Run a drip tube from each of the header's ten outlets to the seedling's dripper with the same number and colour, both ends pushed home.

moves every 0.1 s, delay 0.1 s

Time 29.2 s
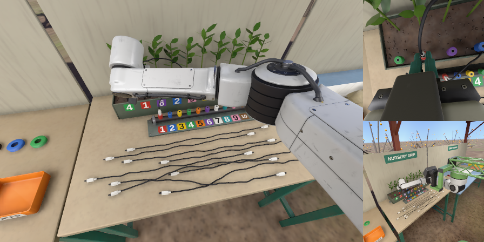C550 R458598370489582556598500520011e542549300 E488550

R500504499502500501500
R501506499
R501506500500500500500
R501509500499500500500
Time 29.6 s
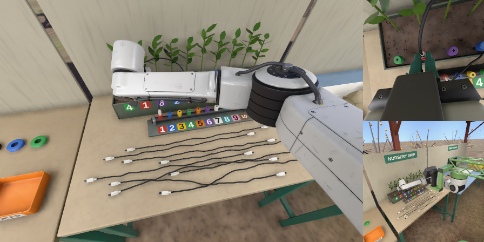C550 R458600370488581558598500520011e543551300 E488550

R500511499498500499500
R500515499497500499500
R500520499496500499500
R500523499
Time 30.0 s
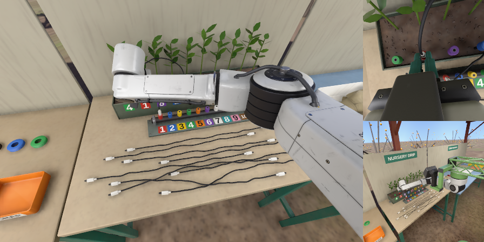C550 R458602370488581557598500520011e542552300 E488550

R500525499495500499500
R501523499
hold
hold
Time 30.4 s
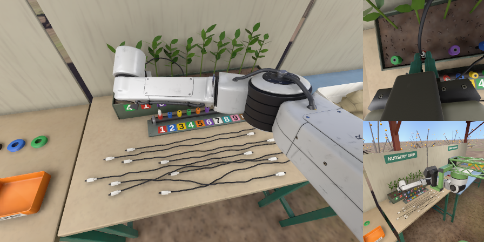C550 R458603371488581557598500520011e542553300 E488550

R501521499
R500509499498500499500e499498500
R500498499500500499500
R500495499500500500500
hold
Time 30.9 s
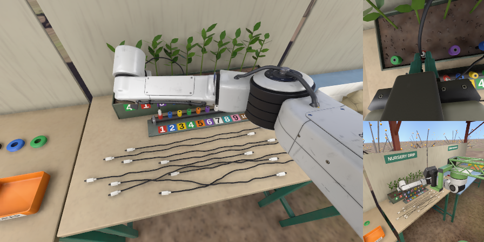C550 R458603370488581557598500520011e543551299 E488550

R500495500501500500500
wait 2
R500495499501500500510
R500495499501500500508
hold
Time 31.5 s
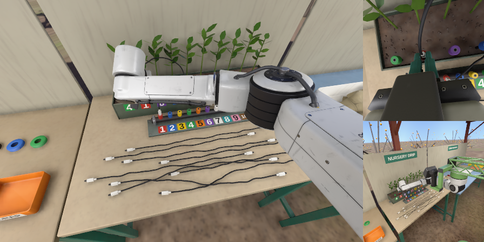C550 R458602370488581557598500520013e542551299 E488550

hold
hold
hold
R501498498
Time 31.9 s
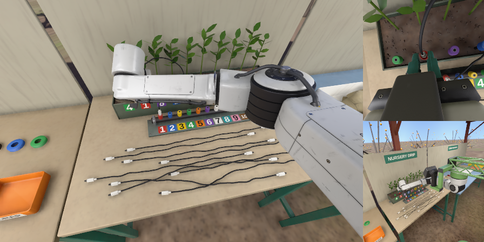C550 R458601370488581558598500520019e543551300 E488550

R502494495
R503485489499499499500
R504475481498497497500
R508469474496495494500e513479504
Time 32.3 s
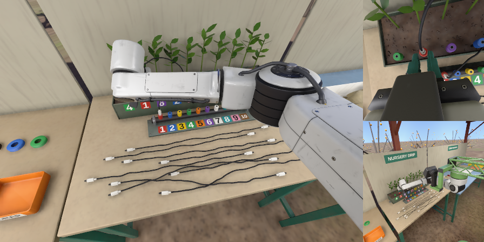C550 R459596365489582557598498522019e546548300 E488550

R513469470494493492500e516475504
R520477469493491489500e518477503
R528489469492490487500e520482502
R534499470490489486500e525486500
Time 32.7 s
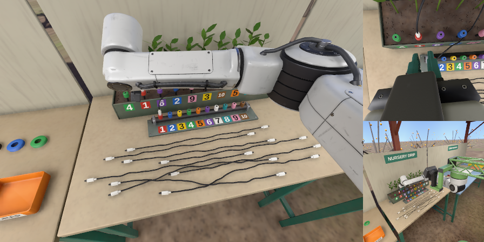C550 R467586353494587548593487534019e553540302 E488550

R538504471490489486500e524489500
R539506471490489486500e524490499
R539506471490489486500
R540507471490489486500
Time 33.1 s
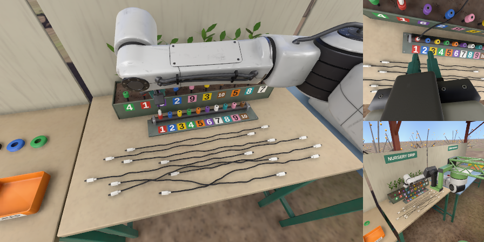C550 R483588341506593536583475551019e564535301 E488550

R540506471490489485500
R540506474490488485500e520490497
R541507480490488486500
R543508489490489486500e518485496
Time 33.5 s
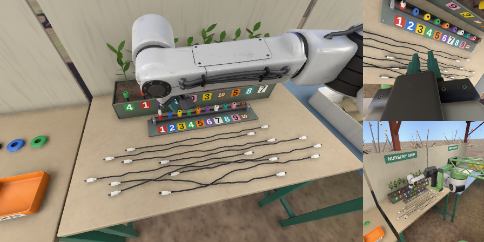C550 R500591331519595526567468567019e573532300 E488550

R544509498490489486500e515477495
R545510505490489486500e514478495
R546512508490489486500
R546507510491489486500
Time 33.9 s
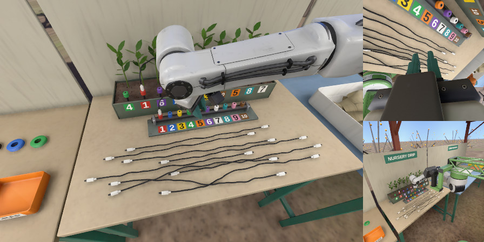C550 R519595332535592517548467581019e579525298 E488550

R545510510491489486500
R545510511491489486500e506489497
R545509511491489486500e502480497
R544510510491488486500e501486498
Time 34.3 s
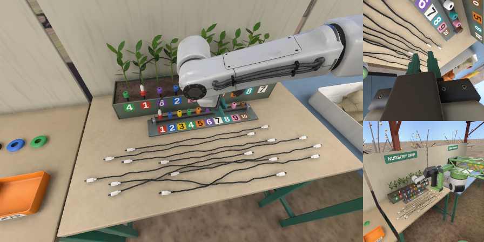C550 R538599336551585512527471592019e583521296 E488550

R543514510491488486500e503500499
R540519510491489486500e500507501
R537524509491489486500
R534527508491489486500
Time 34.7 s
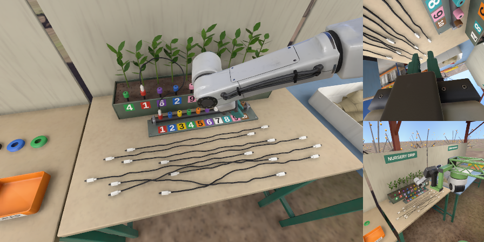C550 R557608341567574511504482598019e583523296 E488550

R533529508491488486500
R532529509491489487500e498524502
R531529508492489488500e499525502
R526524506494491489500
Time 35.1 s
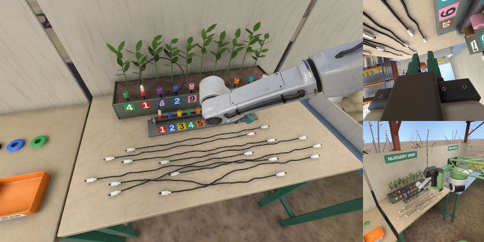C550 R570620345578561514486496599019e582532297 E488550

R518516505495493492500
R509509503497496496500
R504504501
hold
